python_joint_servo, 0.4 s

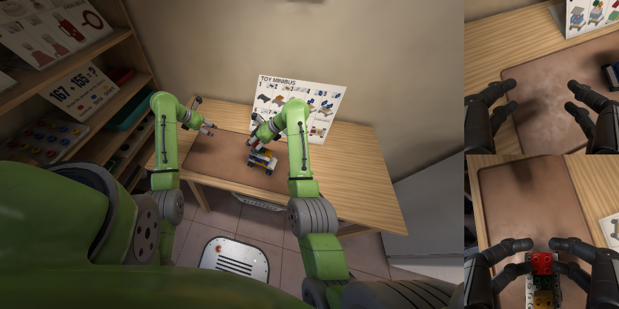R joints -16 0 76 40 67 -122 79, 556 49 147, 12 47 -88, 97 -23 1, 18, tips 19 -17 131, 18 17 131, -18 20 132, -18 -20 133. L joints 20 -28 96 50 59 -111 89, 569 273 173, 53 -22 -82, -39 -92 0, 72, tips 18 44 147, 18 -44 147, -18 -44 146, -18 44 147. Torso joints 661. Base. Head 15 56. Camera 102 19 697, 54 15 -83, 26 -96 0
right.servo_j([-0.281, -0.005, 1.319, 0.693, 1.170, -2.132, 1.376])
right.gripper.move(0.018)
right.move_thumb(0.019, -0.017, 0.131)
right.move_index(0.018, 0.017, 0.131)
right.move_middle(-0.018, 0.020, 0.132)
right.move_ring(-0.018, -0.020, 0.133)
left.servo_j([0.354, -0.485, 1.668, 0.876, 1.028, -1.930, 1.547])
left.gripper.move(0.072)
left.move_thumb(0.018, 0.044, 0.147)
left.move_index(0.018, -0.044, 0.147)
left.move_middle(-0.018, -0.044, 0.146)
left.move_ring(-0.018, 0.044, 0.147)
torso.move(0.661)
base.move(0.000, 0.000, 0.000)
head.move(0.266, 0.970)

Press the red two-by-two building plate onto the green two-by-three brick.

right.servo_j([-0.276, 0.000, 1.316, 0.681, 1.183, -2.145, 1.366])
right.move_thumb(0.019, -0.017, 0.130)
right.move_index(0.018, 0.017, 0.130)
right.move_middle(-0.018, 0.007, 0.125)
right.move_ring(-0.018, -0.007, 0.125)
